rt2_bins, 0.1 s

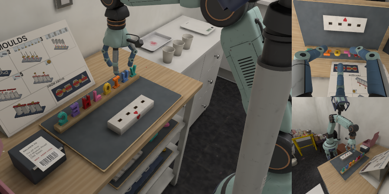R 505 145 201, -2 -1 -100, 16 99 -1, 62, tips 0 -46 147, 31 18 147, -31 18 147. Base. Camera -165 550 691, 60 -49 -63, -60 -80 5

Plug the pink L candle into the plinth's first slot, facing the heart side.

0 137 139 117 129 128 125 164 128 130 128 127 127 128 129 127 128 128 128 128
